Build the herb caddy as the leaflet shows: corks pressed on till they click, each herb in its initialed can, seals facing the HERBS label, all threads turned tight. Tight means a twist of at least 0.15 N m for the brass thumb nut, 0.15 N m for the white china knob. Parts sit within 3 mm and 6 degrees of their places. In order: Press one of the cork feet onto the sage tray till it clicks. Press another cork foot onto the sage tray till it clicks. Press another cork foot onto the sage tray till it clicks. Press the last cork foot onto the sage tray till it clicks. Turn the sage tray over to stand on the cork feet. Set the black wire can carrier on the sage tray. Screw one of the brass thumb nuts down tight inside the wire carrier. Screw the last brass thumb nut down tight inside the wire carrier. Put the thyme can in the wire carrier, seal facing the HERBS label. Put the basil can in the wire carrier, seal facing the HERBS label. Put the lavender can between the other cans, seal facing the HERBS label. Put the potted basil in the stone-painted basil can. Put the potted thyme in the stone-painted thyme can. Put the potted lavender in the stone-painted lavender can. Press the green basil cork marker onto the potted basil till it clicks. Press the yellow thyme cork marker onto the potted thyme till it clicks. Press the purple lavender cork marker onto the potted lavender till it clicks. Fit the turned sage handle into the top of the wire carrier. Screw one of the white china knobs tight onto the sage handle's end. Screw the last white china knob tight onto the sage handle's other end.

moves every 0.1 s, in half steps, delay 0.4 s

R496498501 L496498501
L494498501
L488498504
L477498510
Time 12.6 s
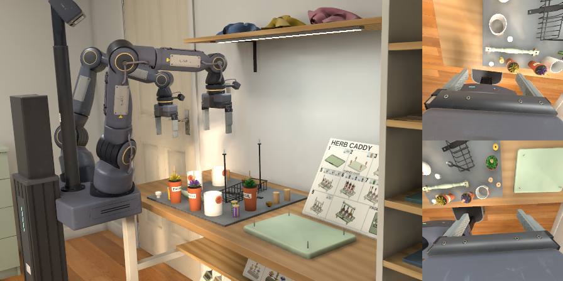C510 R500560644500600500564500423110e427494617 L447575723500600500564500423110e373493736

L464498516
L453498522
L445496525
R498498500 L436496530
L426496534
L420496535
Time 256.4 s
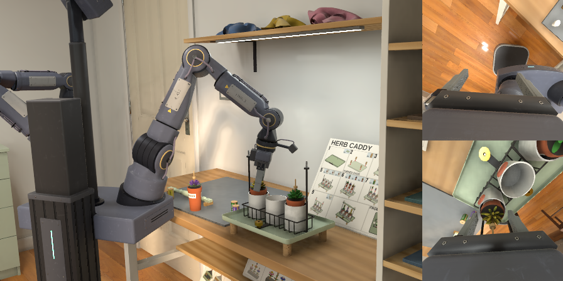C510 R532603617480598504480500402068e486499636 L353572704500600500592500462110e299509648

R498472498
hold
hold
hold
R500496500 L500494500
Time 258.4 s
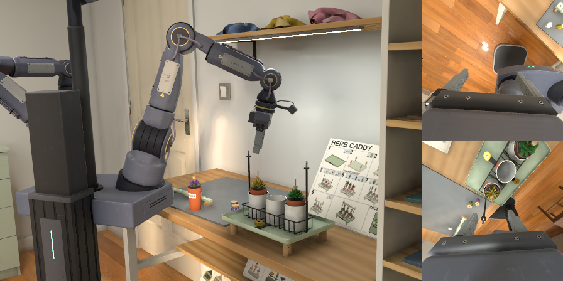C510 R532573618480598504480500402068e475481625 L353560703500600500592500462110e299497648

R414516581499498492500
R410526585498498490500
R410534585498498490500
R414538581498498490500
R416544580498496490500
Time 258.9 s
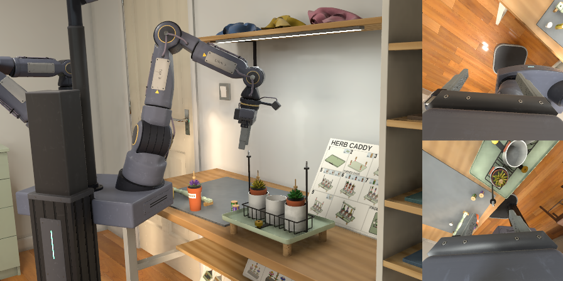C510 R519572630483599503481500402074e463479639 L353560703500600500592500462110e299497648

R414550581500496490500
R417558578501498492500
R424566573499498494500
R435578561499498494500
R447586549501498496500
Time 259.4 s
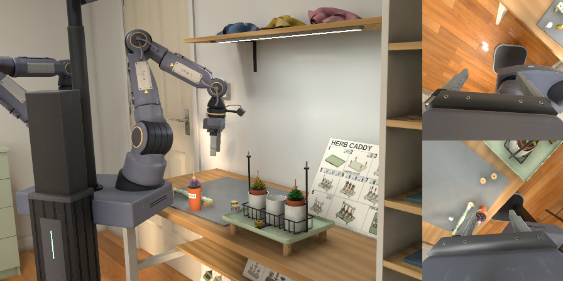C510 R495583653494600501484500401074e434484657 L353560704500600500592500462110e299497648

R468576529
R486564514502500500500
R497536505
R500510500
hold
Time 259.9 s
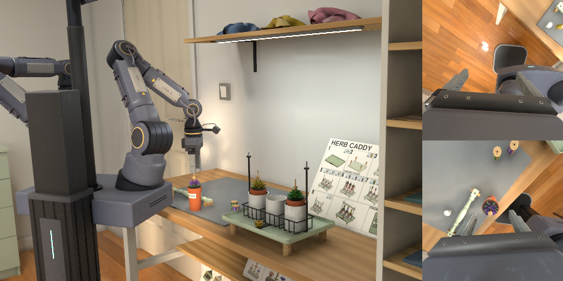C510 R477603669500600500486500401074e418492663 L353560704500600500592500462110e299497648

hold
R500520500e513510520
R500540500e530516534
R502546500498500500500e542516536
R502540500e539512528
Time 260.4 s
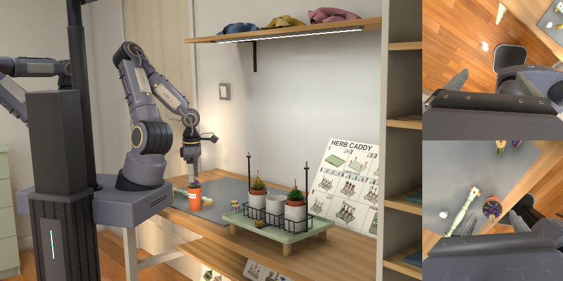C510 R476609671500600500485500401074e423494668 L353560704500600500592500462110e299497648

R502524498e525508516
Re509502505
hold
hold
hold
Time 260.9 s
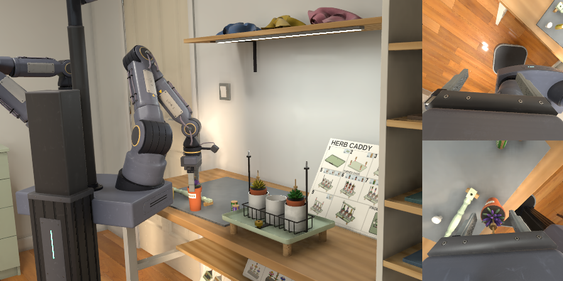C510 R476619671500600499485499401074e430497675 L353560704500600500592500462110e299497648

hold
hold
R502500498
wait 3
R502498500500500500494
hold
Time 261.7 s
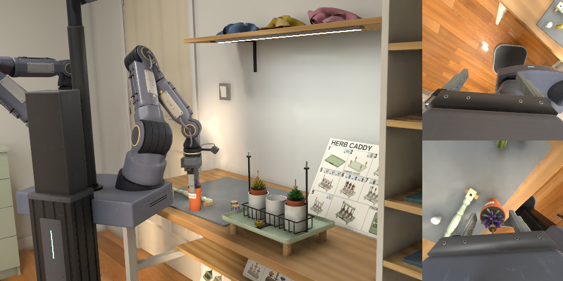C510 R477619671500600499485500401074e432497676 L353560704500600500592500462110e299497648

R500500498
hold
R500500498502500500494
hold
R502498498500500502494
hold
R502500498500500500494
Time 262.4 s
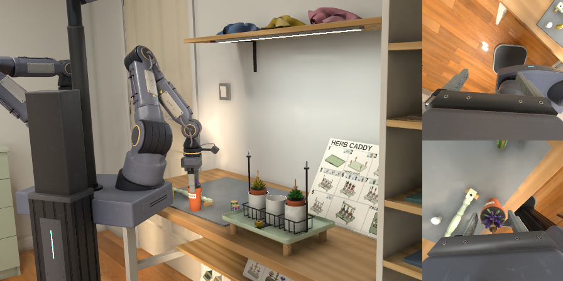C510 R477619671500600499485499401068e432497676 L353560704500600500592500462110e299497648

R500500498
R500500498500500500494
hold
R500486498
R502460498e459488472
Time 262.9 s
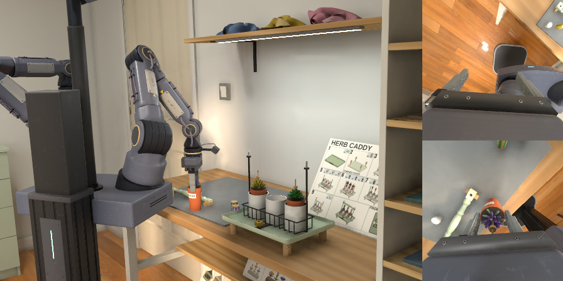C510 R477619671500600500486500401055e432497676 L353560704500600500592500462110e299497648

R505428493e442480451
R514402486e437474435
R526388472e449476435
R540386459e467480443
R551392449e487482457
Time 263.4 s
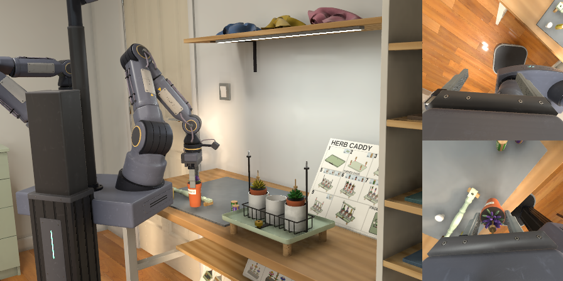C510 R477613671500600500486500401055e429495673 L353560704500600500592500462110e299497648

R559394440
R563404435
R568408430
R574410428
R575416423498498500500
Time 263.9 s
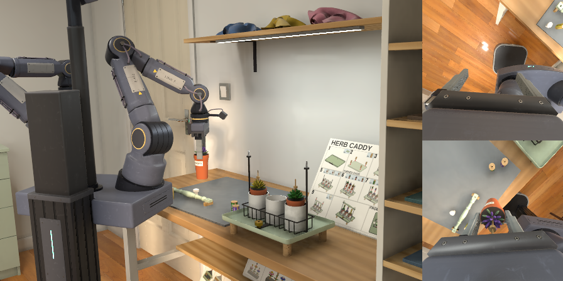C510 R486584661500600501486501401055e418489656 L353560704500600500592500462110e299497648

R579422421
R579428421
R580432418500500498500
R582436416
R584442414e584488456
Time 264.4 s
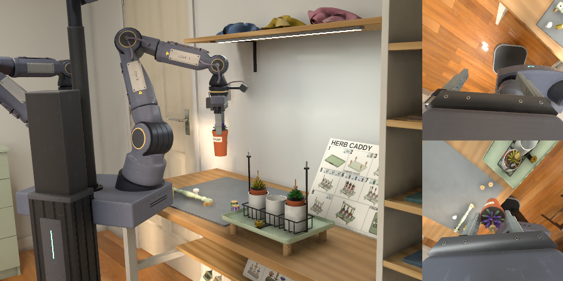C510 R505560642499600500486500401055e428483650 L353560704500600500592500462110e299497648

R585450414500498500500e594496467
R587462411e596502454
R591478409e591504423
R573518424
R543574453
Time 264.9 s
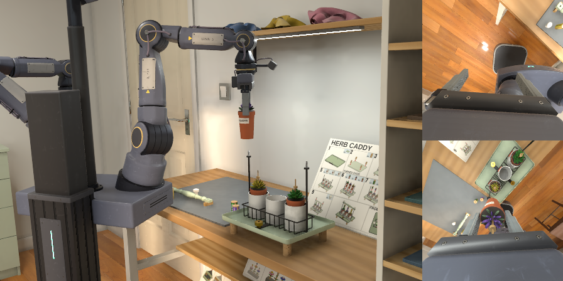C510 R527542620499600500487500401055e450478640 L353560703500600500592500462110e299497648

R519612481
R506626497
R501630504
R499626504
R497606505e528524433
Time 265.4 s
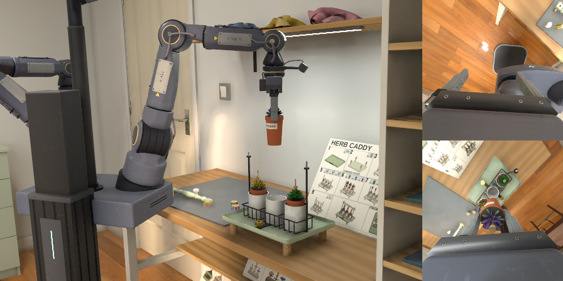C510 R545549601499600501487500401055e470479620 L353560703500600500592500462110e299497648

R497582507
R497552507
R498522502
hold
hold
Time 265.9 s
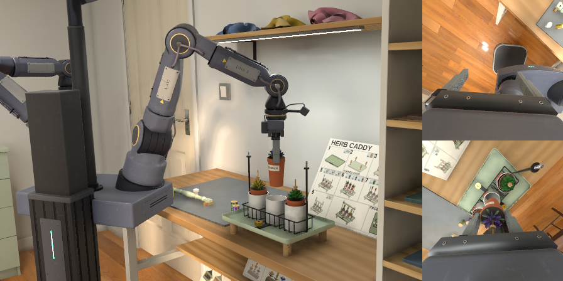C510 R546581601499600500487500401055e477484601 L353560703500600500592500462110e299497648

hold
hold
R496498503
hold
hold
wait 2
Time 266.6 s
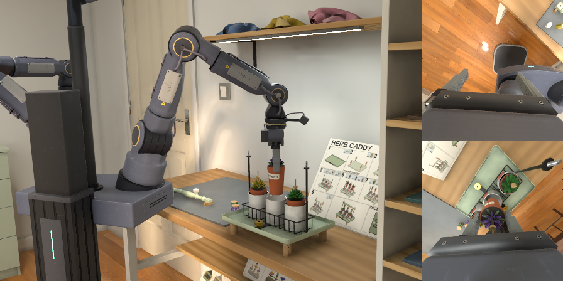C510 R546585601500600500487500401055e479486597 L353560703500600500592500462110e299497648

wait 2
R498510500
R498522498
R500536498
R500544500
R500536500
R500522500
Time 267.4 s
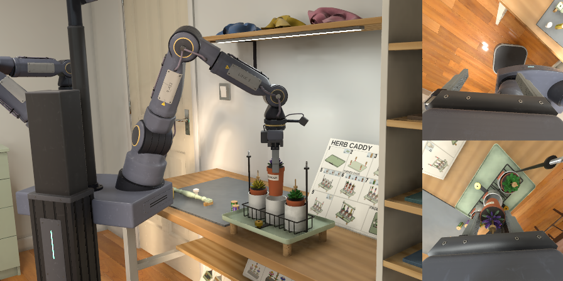C510 R545587602499600500487500401055e480486597 L353560703500600500592500462110e299497648

R498528500
R498540500
R500540500
R500534500
R498526500
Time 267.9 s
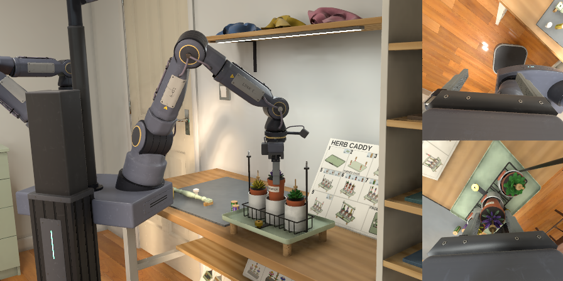C510 R546596601500600500487500401055e484490591 L353560703500600500592500462110e299497648

R498520500
R498514500
R500510500
hold
hold
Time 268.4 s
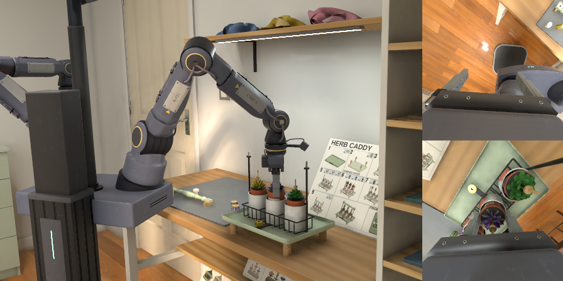C510 R546606601499600500487500401055e489496586 L353560703500600500592500462110e299497648

R498502500500500500513
hold
hold
hold
R500494500
R498478502
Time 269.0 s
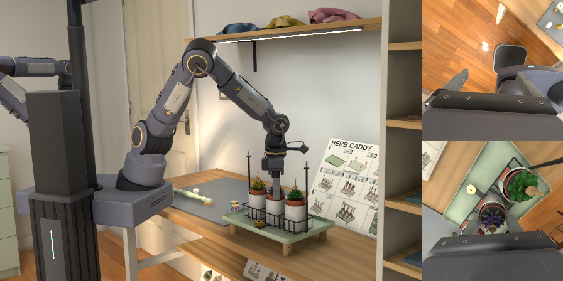C510 R546608601500600500487500401055e490497585 L353560703500600500592500462110e299497648

R498458502
R500438500
R500426500
R498422500
R498430500
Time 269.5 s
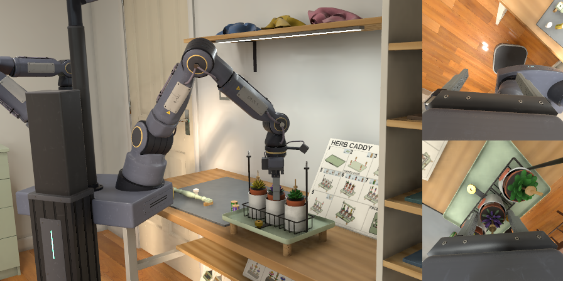C510 R546606601499600500487500401068e489496586 L353560703500600500592500462110e299497648

R500458500
R498486500
hold
hold
R498474502500500500494
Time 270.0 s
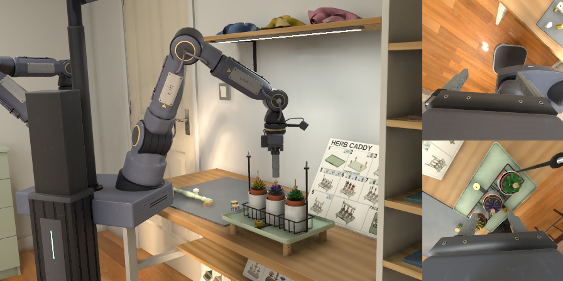C510 R546588601500600500487500401068e480487594 L353560703500600500592500462110e299497648

R495446509
R484424525500496500500
R471414545500492500500e456462645
R459424571500486500494e450474660
R450440591500476500500e438488635
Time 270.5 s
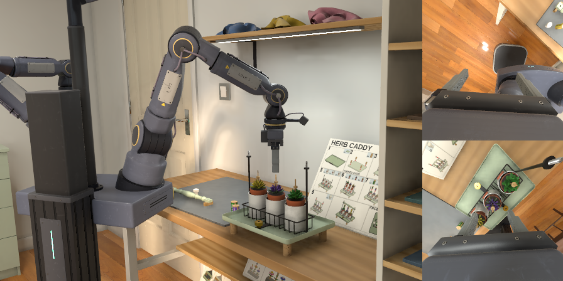C510 R545584601499600500487500401068e478486597 L353560703500600500592500462110e299497648

R441468600500464502494e433496598
R437494603500456502500e434498559
R437522603502448502494
R441548599502440500500
R450570583500438500496
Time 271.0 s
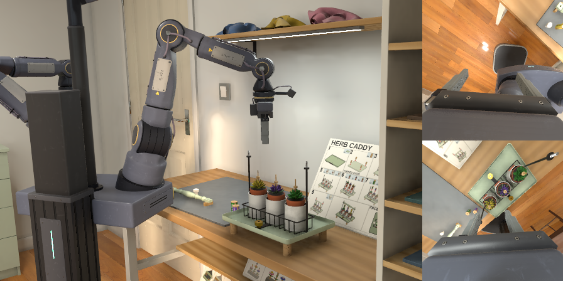C510 R537564617500600500499500400056e465478631 L353560704500600500592500462110e299497648

R457586574500438500500
R465600560502442502500
R473608547502446500500e561508498
R481608535502454500500e560520543
R486606525500464500500e561530567
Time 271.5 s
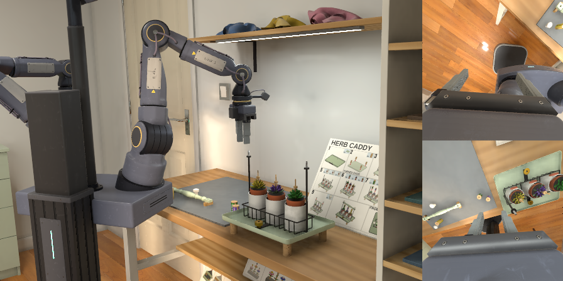C510 R521573643500600499547499412040e452478639 L353560704500600500592500462110e299497648

R492604515500474498500e571536562
R495606509502480500500e582544548
R497592505502488500500e578546534
R498570500e562540523
R500540498e536524512
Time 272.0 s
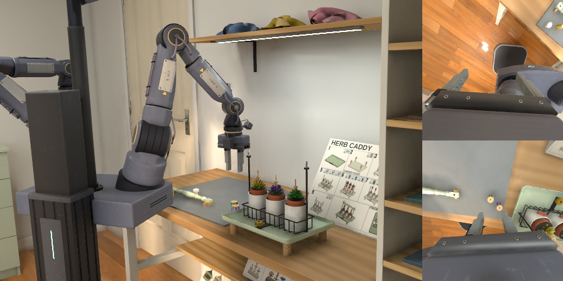C510 R514601655500600499582500443040e467481645 L353560704500600500592500462110e299497648

hold
R500500498
R500498498
hold
hold
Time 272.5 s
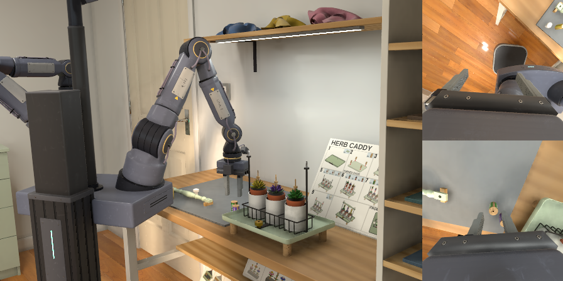C510 R513623657500600499587500451040e484492655 L353560704500600500592500462110e299497648

hold
R502498498
hold
R502500498
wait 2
R500524500
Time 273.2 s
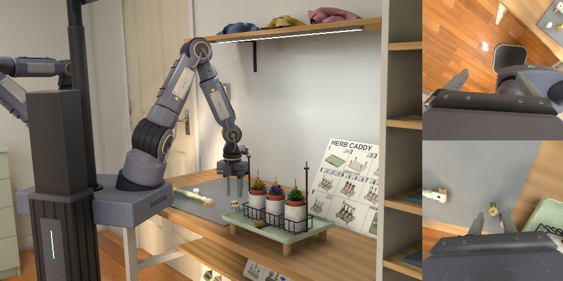C510 R513623657500600500587500451040e484492654 L353560704500600500592500462110e299497648

R500548498
R500556498
R500552498
R500530500
hold
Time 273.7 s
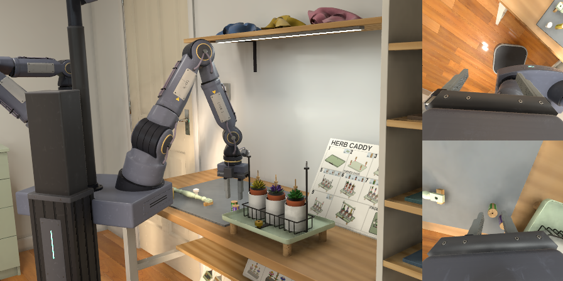C510 R514627657500600500587500451040e486493655 L353560704500600500592500462110e299497648

hold
hold
R500500498500500500460
hold
hold
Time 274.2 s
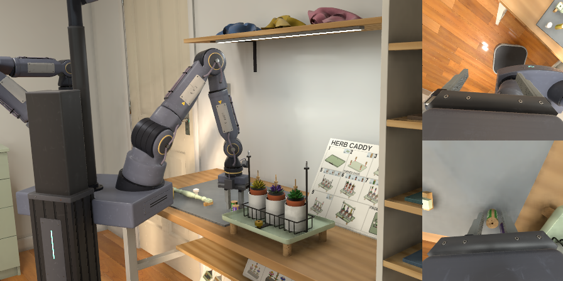C510 R514636657500600500587500451040e496501657 L353560704500600500592500462110e299497648

hold
R498498498
hold
R500494498
R500472500
R500446498
R501416496500502500500
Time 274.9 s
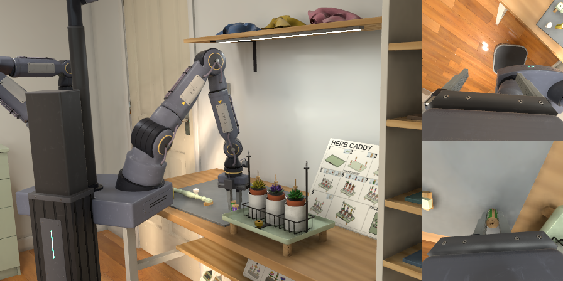C510 R514636657500600500587500451023e496501657 L353560704500600500592500462110e299497648

R503394493500506500500
R506384487500512500500e406436454
R511382480500516500500e414446443
R516384473500522500500e424456431
R519390465498526500500e436468439
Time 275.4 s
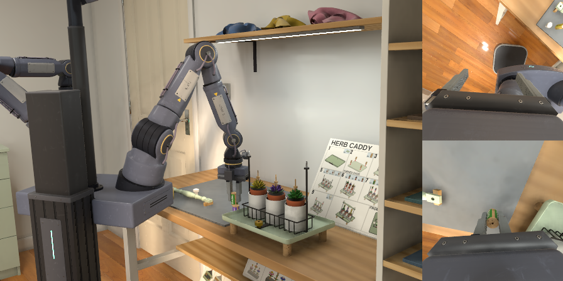C510 R514625656500600500587500450023e486493654 L353560704500600500592500462110e299497648

R525390455498530502500e439480461
R532390448498536502500
R539398437498540500500
R545404428498544500500
R552416419500548500500
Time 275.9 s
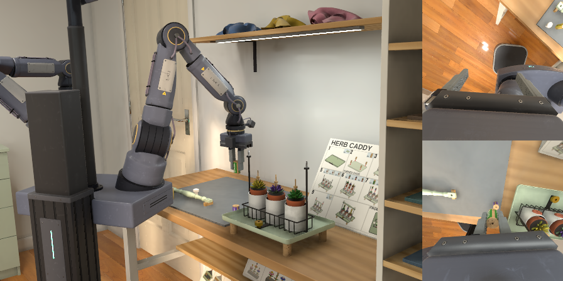C510 R517594651501600501577500437023e464479637 L353560703500600500592500462110e299497648

R558424408500550500500
R562440403498550500500
R565454397498552500500
R568472392500550498500e560506420
R568488392500548498500e555510374
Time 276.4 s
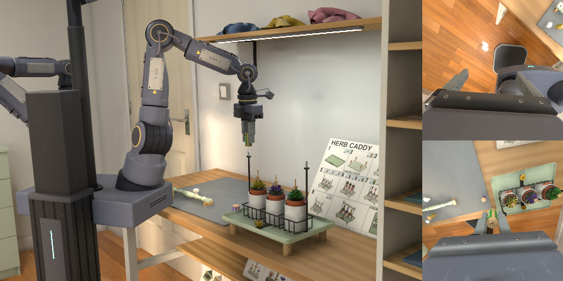C510 R528567633500600501548501412023e457478637 L353560704500600500592500462110e299497648

R563508399498544498500e546526333
R558524406500540498500e542544331
R552546419500532498500e544554371
R543572437498524498500e545554414
R532582457498518498500e537546441
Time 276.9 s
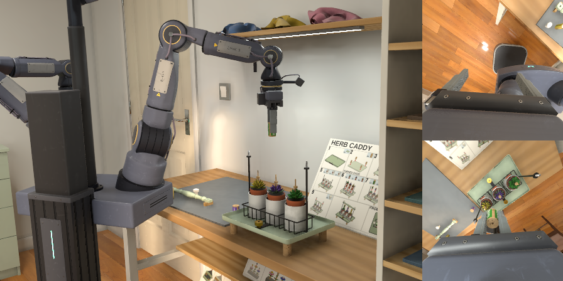C510 R546557606499600500503501400023e472479619 L353560704500600500592500462110e299497648

R513570482e525528468
R502548498500502498500
R498522500
hold
hold
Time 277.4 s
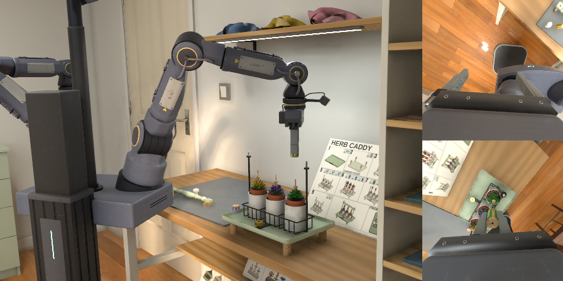C510 R559572586500600500474500403023e483493586 L353560703500600500592500462110e299497648

hold
hold
R499498504
hold
R498498502
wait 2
